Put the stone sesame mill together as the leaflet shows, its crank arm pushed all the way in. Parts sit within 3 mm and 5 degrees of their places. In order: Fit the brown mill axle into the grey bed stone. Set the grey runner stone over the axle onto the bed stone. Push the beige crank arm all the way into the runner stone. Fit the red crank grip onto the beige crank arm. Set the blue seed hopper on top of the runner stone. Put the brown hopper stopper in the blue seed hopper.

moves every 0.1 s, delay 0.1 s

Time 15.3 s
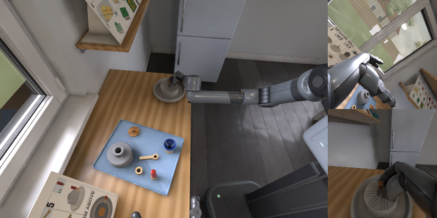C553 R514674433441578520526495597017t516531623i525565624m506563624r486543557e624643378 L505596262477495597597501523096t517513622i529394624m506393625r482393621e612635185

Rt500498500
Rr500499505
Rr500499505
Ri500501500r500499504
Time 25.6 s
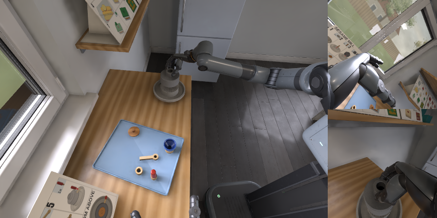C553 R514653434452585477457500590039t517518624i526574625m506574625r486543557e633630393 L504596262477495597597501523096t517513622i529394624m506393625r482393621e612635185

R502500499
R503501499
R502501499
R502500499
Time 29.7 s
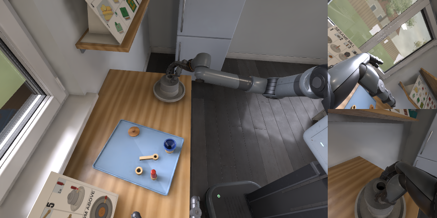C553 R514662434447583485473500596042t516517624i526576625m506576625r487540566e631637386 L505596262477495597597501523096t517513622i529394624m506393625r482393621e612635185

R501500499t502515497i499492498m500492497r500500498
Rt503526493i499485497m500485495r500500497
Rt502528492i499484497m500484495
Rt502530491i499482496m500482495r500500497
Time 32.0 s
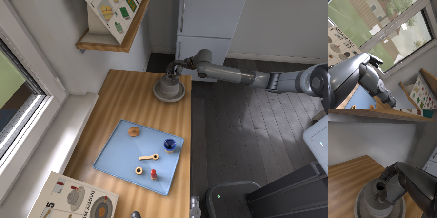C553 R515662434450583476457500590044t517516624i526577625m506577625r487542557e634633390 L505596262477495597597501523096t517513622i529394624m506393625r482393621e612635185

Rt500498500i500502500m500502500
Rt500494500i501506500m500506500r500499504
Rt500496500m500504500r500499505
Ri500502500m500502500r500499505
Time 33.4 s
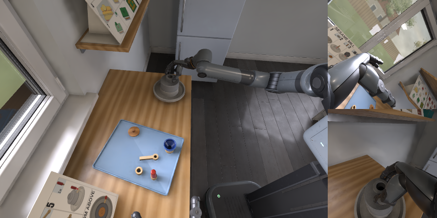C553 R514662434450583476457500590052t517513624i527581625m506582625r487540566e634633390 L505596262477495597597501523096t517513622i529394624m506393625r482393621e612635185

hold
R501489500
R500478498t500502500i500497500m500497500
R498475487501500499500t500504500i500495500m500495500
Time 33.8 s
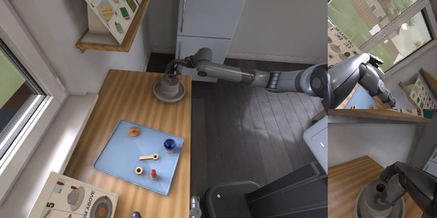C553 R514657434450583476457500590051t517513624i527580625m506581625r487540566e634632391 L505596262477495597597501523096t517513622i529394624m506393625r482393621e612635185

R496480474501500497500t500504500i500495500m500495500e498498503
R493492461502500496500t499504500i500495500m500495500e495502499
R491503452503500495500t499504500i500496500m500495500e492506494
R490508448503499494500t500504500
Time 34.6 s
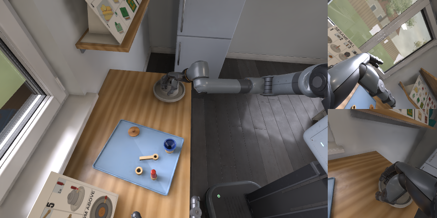C553 R507658397465592483457500590029t517525623i526570624m506570624r487540566e624637387 L505596262477495597597501523096t517513622i529394624m506393625r482393621e612635185

R491510447504499491500
R491510449504499491500m500501500
R490510449504499491500
R491510448504499491500
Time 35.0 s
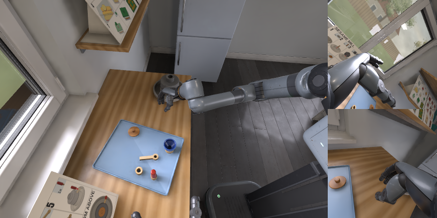C553 R503662375477597489456500590034t517521624i526572625m506573624r487540567e610639381 L505596262477495597597501523096t517513622i529394624m506393625r482393621e612635185

R491510448504500491500e466503477
R491510448504500492500
R491510448504499492500
R492510448503499493500
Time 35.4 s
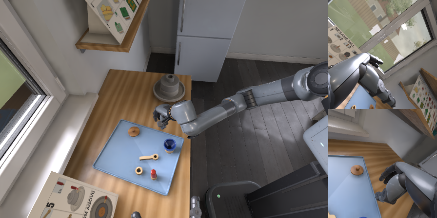C553 R499667353489599495456500590035t517521624i526572625m506573624r487540567e595640370 L505596262477495597597501523096t517513622i529394624m506393625r482393621e612635185

R492510447503499493500
R492510451503500494500
R493509455502500495500e477494469
R495506465501500496500
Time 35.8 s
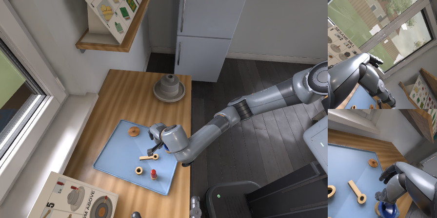C553 R495671332499600499456500590035t517521624i526572625m506573624r487540567e583639355 L505596262477495597597501523096t517513622i529394624m506393625r482393621e612635185

R496504477501500498500
R498502488
hold
hold
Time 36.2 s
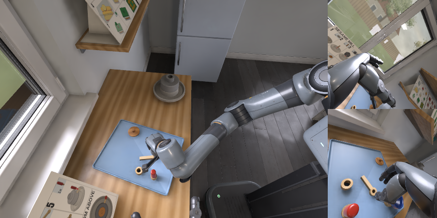C553 R494672325501600501456500590035t517521624i526572625m506573624r487540567e580638350 L505596262477495597597501523096t517513622i529394624m506393625r482393621e612635185

hold
hold
hold
R501510502
R502521503
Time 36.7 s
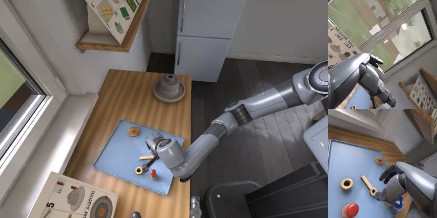C553 R494673325500600500456500590035t517521624i526572625m506573624r487540567e581638351 L505596262477495597597501523096t517513622i529394624m506393625r482393621e612635185

R502527502
R501528501
R500524501500501500500
R500517500
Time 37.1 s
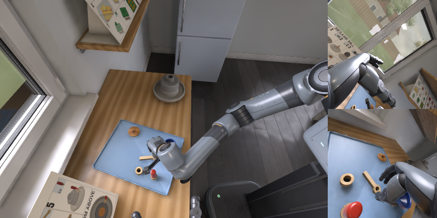C553 R494684327501600500456500590035t517521624i526572625m506573624r487540567e583640350 L505596262477495597597501523096t517513622i529394624m506393625r482393621e612635185

R500509500
hold
hold
Rt500503500i500496500m500498500
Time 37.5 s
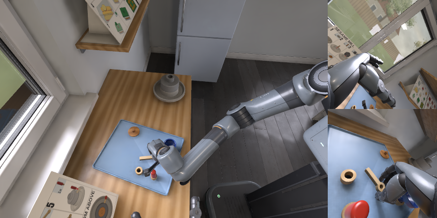C553 R494688327501600500457500590035t517521624i526572625m506573624r487540567e583640349 L505596262477495597597501523096t517513622i529394624m506393625r482393621e612635185

Rt500509500i499490500m500492500
Rt500512500i499493500m500489500
Rt500504500i499493499m500490500
Ri500497499m500500499
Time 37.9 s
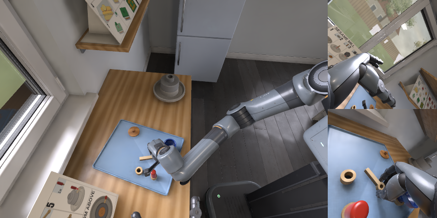C553 R494688327501600500457500590021t516527624i525565625m506565625r487540567e583640349 L505596262477495597597501523096t517513622i529394624m506393625r482393621e612635185

Rt501510497i499492498m500497498r500500499
Rt502522493i499489497m500494497r500500497
Rt503528490i499486496m500489496
Rt504526491i499485495r500500497
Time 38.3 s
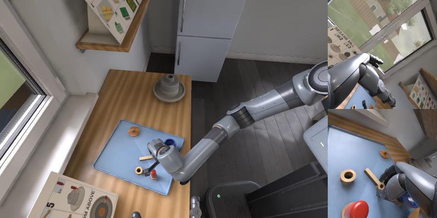C553 R494688327501600500457500590019t516529623i525564625m506565624r487540564e583640349 L505596262477495597597501523096t517513622i529394624m506393625r482393621e612635185

Ri499484495m500488495r500500497
Rr500500497
Rr500500497
hold
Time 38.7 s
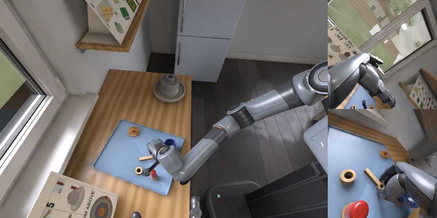C553 R494688327501600500457500590019t516529623i525564625m506564624r487540561e583640349 L505596262477495597597501523096t517513622i529394624m506393625r482393621e612635185

R500498500r500501497
R500491500
R501481501
R503470504r500501499e497497509
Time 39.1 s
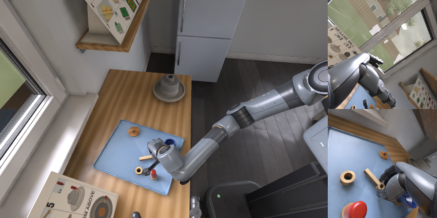C553 R494684327501600500457500590019t516529623i525564625m506564624r487541558e583640350 L505596262477495597597501523096t517513622i529394624m506393625r482393621e612635185

R506462509e498497514
R513464522
R522473534500501500500m500489496r500501499
R527484541
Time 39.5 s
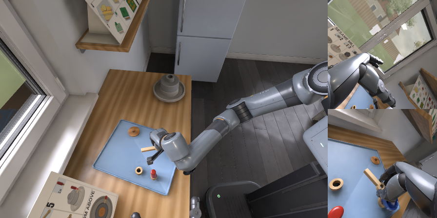C553 R500669335500600500457500590018t516529623i525564625m506564624r487542557e587641358 L505596262477495597597501523096t517513622i529394624m506393625r482393621e612635185

R529490545
R529495545501501500500
R528498544e533500531
R528500544500502499500e535497531
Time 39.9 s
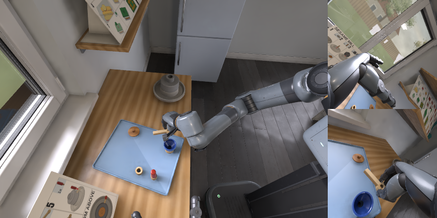C553 R513666353499600501458499591018t516529623i525564625m506564624r486543556e601642372 L505596262478495597597501523096t517513622i529394624m506393625r482393621e611635185

R529501545500502499500
R529500545
R529500545501501500500
R529500544
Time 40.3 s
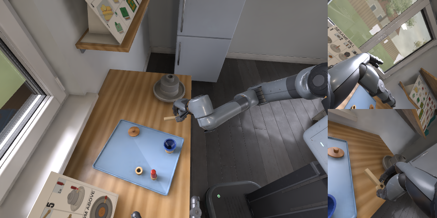C553 R526667372500600500460500591018t516529623i525564625m506564624r486543556e619640382 L505596262477495597597501523096t517513622i529394624m506393625r482393621e612635185

R528500544500502500500
R528500545e540487517
R527500545501501500500e540484515
R525499546501501500500e537485511
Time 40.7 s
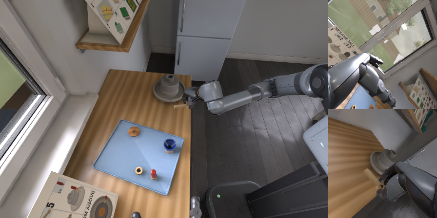C553 R539667391500600500461500592018t516529623i525564625m506564624r486543556e636634388 L505596262477495597597501523096t517513622i529394624m506393625r482393621e612635185

R523499548501502500500e533486507
R520498549e528487506
R515498550e521487505
R508498552500501500500e511490506
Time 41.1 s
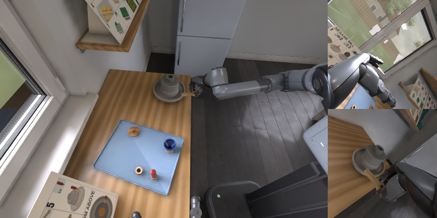C553 R548666412500600501462499593018t516529623i525564625m506564624r486543556e649629391 L505596262477495597597501523096t517513622i529394624m506393625r482393621e612635185

R501498552500502501500e502492507
R497503549t505526491e496494507
R495509541
R496515525
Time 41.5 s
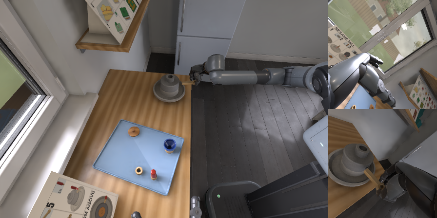C553 R548667432500600500464500593018t517529623i525564625m506564624r486543556e648626394 L505596262477495597597501523096t517513622i529394624m506393625r482393621e611635185

R498517510
R500512502
hold
hold
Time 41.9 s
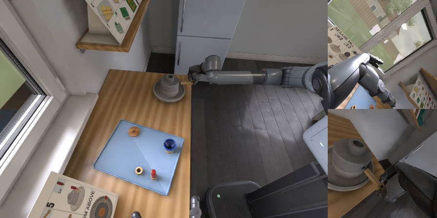C553 R548672435499600501464499593018t517529623i525564625m506564624r486543556e647627393 L505596262477495597597501523096t517513622i529394624m506393625r482393621e611635185

hold
R500500499
R498500498502502501500
R497501496503503501500
R496501496503503502500
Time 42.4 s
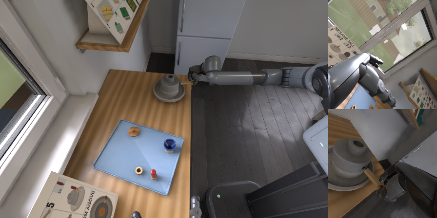C553 R547672435498600502466497594018t517529623i525564625m506564624r486543556e646628392 L505596262477495597597501523096t517513622i529394624m506393625r482393621e611635185

R495500497
R495500499
R495500500
R495500500
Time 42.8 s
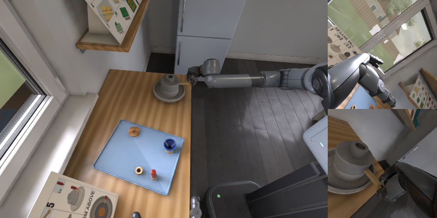C553 R545673434497600505468495594018t517529623i525564625m506564624r486543556e645629392 L505596262477495597597501523096t517513622i529394624m506393625r482393621e611635185

R494499499
R494499499
R494500499
R494500500
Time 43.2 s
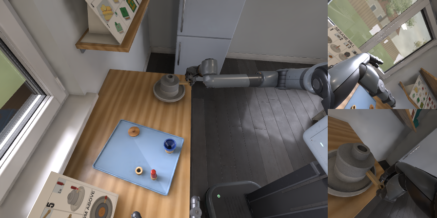C553 R543672434497600505468495595018t517529623i525564625m506564624r486543556e642629392 L505596262477495597597501523096t517513622i529394624m506393625r482393621e611635185

R494500500
R494500499
R494500499
R493500499
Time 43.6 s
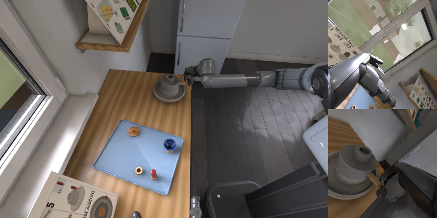C553 R541672434497600505468495595018t517529623i525564625m506564624r486543556e640630393 L505596262477495597597501523096t517513622i529394624m506393625r482393621e611635185

R493500500
R494500500e494497503
R494500499
R493500499
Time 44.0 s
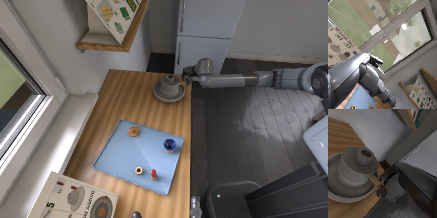C553 R538672434497600505468495595018t517529623i525564625m506564624r486543556e637629394 L505596262477495597597501523096t517513622i529394624m506393625r482393621e612635185

R494500500
R494501500
R494501499
R496500499
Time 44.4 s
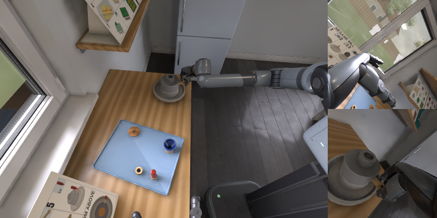C553 R536672434497600505468495595018t517529623i525564625m506564624r486543556e635629394 L505596262477495597597501523096t517513622i529394624m506393625r482393621e612635185

R501501500
hold
hold
hold
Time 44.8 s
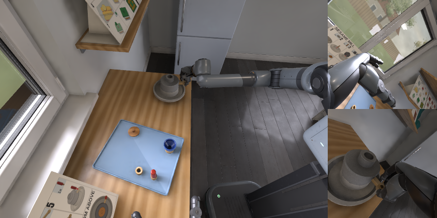C553 R536672434497600505468495594018t517529623i525564625m506564624r486543556e636629394 L505596262477495597597501523096t517513622i529394624m506393625r482393621e612635185

hold
hold
Rt501513497i499492498m500495498
Rt500499500i500499500m500499500
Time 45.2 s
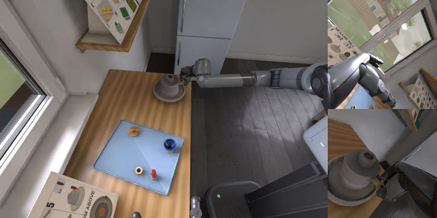C553 R536672434497600505468495594019t517529624i525564625m506564624r486543556e636629394 L505596262477495597597501523096t517513622i529394624m506393625r482393621e612635185

Ri500501500m500501500
Rt500499500i500501500m500501500
Rt500499500i500502500m500502500
Rt500498500i500502500m500503500
Rt500495500i501507499m500506500r500499504
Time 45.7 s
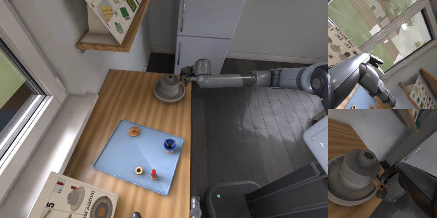C553 R536673434497600505468495594024t517526624i525567626m506567625r486543556e636629394 L505596262477495597597501523096t517513622i529394624m506393625r482393621e612635185

Rt500496500i500504499m500504500r500499505
Rt500498500m500502500r500499505
Rr500499505
Rr500499505
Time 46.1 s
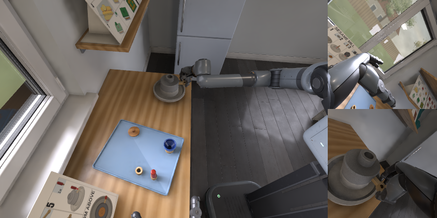C553 R536673434497600505468495594032t517522624i526571625m506571625r487541562e636629394 L505596262477495597597501523096t517513622i529394624m506393625r482393621e612635185

Ri500499500r500499504
hold
hold
R500487500i500501500m500501500
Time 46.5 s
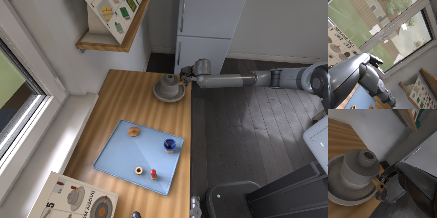C553 R536673434497600505468495594032t517522624i526570625m506571625r487540566e636629394 L505596262477495597597501523096t517513622i529394624m506393625r482393621e612635185

R500475497
R497473486499500501500
R494479472498499502500
R491488459498498504500t500499500e497505496
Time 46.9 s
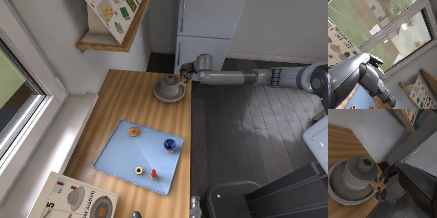C553 R534662428495600503467495594033t517523624i526571625m506572625r487540567e635629394 L505596262477495597597501523096t517513622i529394624m506393625r482393621e612635185

R489497451497497505500e497508493
R488502448496497505500e496511490
R488503447495496506500e495513488
R487503447495496507500e495513487
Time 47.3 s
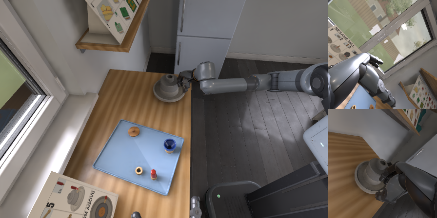C553 R528662406487599498463497593033t517522624i526571625m506572625r487540567e633633390 L505596262477495597597501523096t517513622i529394624m506393625r482393621e612635185

R488503447495496507500e495513486
R488503448494496508500e495512486
R488504447494496508500e495512486
R488503447494496508500
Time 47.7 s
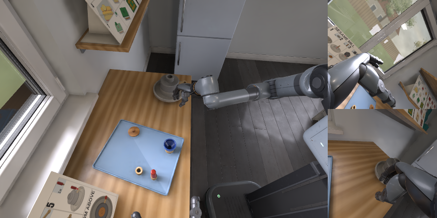C553 R522664383476596490458499591033t517522624i526571625m506572625r487540567e631639384 L505596262477495597597501523096t517513622i529394624m506393625r482393621e612635185

R488503449494495508500
R489504449494495508500
R489504448495496508500e492510484
R488504448495496508500e490509484
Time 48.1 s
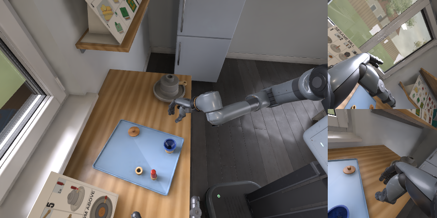C553 R516665360465592481452500588033t517522624i526571625m506572625r487540567e627644377 L505596262477495597597501523096t517513622i529394624m506393625r482393621e612635185

R488503448494495508500e490510482
R488504447494496508500e490510481
R488504448495496507500
R488503448495496507500
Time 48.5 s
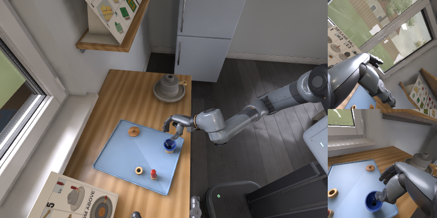C553 R509667338456586473447500585033t517522624i526571625m506572625r487540567e622648369 L505596262477495597597501523096t517513622i529394624m506393625r482393621e612635185

R488503448495496507500
R489504450496497506500e485505479
R490503453497497505500e484504480
R492502464497498503500e487503483
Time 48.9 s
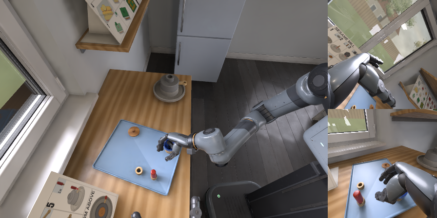C553 R503668316450580466443499582033t517522624i526571625m506572625r487540567e615651359 L505596262477495597597501523096t517513622i529394624m506393625r482393621e612635185

R494502475498499502500
R497501487499499501500
hold
hold
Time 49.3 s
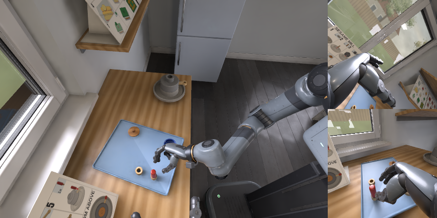C553 R501668309449578464442500581033t517522624i526571625m506572625r487540567e613651356 L505596262477495597597501523096t517513622i529394624m506393625r482393621e612635185

hold
hold
hold
R496509497
R492517494
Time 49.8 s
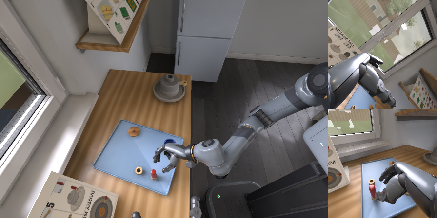C553 R501668309449578464442500581033t517522624i526571625m506572625r487540567e612651355 L505596262477495597597501523096t517513622i529394624m506393625r482393621e612635185

R489521491500500501500
R488521490
R489519491
R492513493
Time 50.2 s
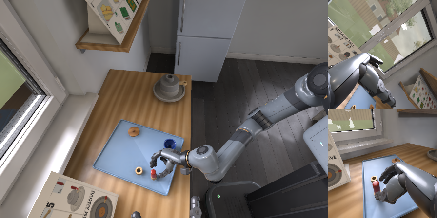C553 R496678306449578464442499582033t517522624i526571625m506572625r487540567e609651352 L505596262477495597597501523096t517513622i529394624m506393625r482393621e612635185

R496506497
R499502499
hold
Rt500504500i500497500m500497500
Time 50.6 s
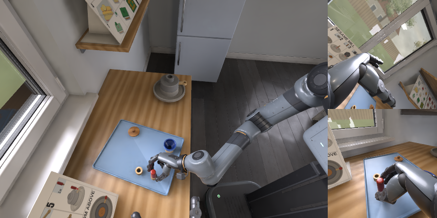C553 R494680305449578464442499582033t517522624i526571625m506572625r487540567e608651351 L505596262477495597597501523096t517513622i529394624m506393625r482393621e612635185

Rt500509500i499491500m500491500
Rt500513500i499488500m500488500
Rt500502499i500499499m500499499
Rt501508497i500496498m500497498r500500499
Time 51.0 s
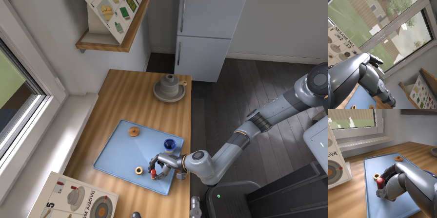C553 R494680304449578464442499582018t516529624i525564625m506563625r487540567e608651351 L505596262477495597597501523096t517513622i529394624m506393625r482393621e612635185

Rt502515495i499493497m500495497r500500497
Rt502519494i499490497m500491497
Rt502517495r500500497
Rr500500497
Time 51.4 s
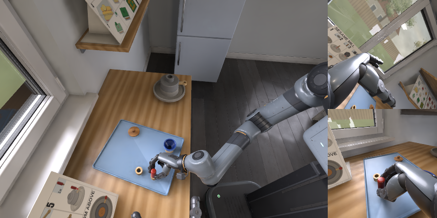C553 R494680305449578464442499582015t517532623i525564624m506563624r487540563e608651351 L505596262477495597597501523096t517513622i529394624m506393625r482393621e612635185

Rt502516495r500500497
Rr500500497
R500498500r500500497
R500492500e497499503
